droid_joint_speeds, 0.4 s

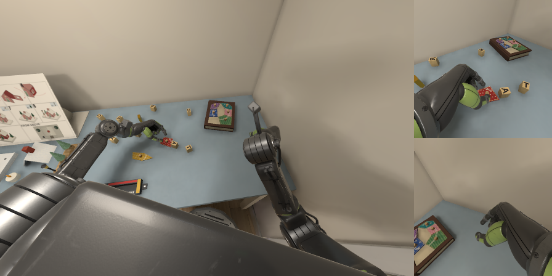R joints 20 6 -43 125 -27 -109 101, 455 -72 162, 52 33 -79, 52 -85 -1, 12, tips 15 28 124, 15 66 126, 6 44 75, -10 40 66, -21 40 59. L joints -16 45 13 101 85 -54 1, 400 334 45, 1 -63 -77, -100 -1 0, 12, tips 15 -28 124, 15 -67 126, 7 -43 74, -10 -41 66, -22 -39 60. Torso joints 452. Base. Camera 89 22 609, 54 16 -83, 28 -96 0

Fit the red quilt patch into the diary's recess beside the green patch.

[0.00, 0.00, 0.00, 0.00, 0.00, 0.00, 0.00, 0.88, 0.000, 0.000, 0.000, 0.000, 0.000, 0.000, 0.000, 0.000, 0.000, 0.000, 0.000, 0.000, 0.000, 0.000, 0.000, -0.01, 0.00, 0.01, 0.01, 0.00, 0.00, 0.00, 0.87, 0.000, 0.000, 0.000, 0.000, 0.000, 0.000, 0.000, 0.000, 0.000, 0.000, 0.000, 0.000, 0.000, 0.000, 0.000, 0.000, 0.000, 0.000, 0.000]
